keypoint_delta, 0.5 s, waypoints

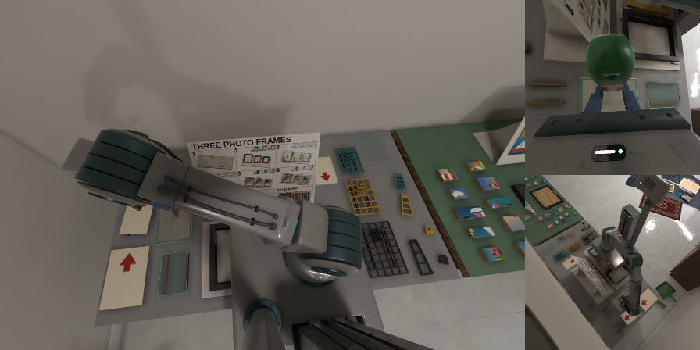R -318 680 259, 58 81 -12, 16 -26 -95, 35. Base. Head -6 62. Camera 796, 0 88 47, 100 0 0

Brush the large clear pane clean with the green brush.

R500514536505496489499502508
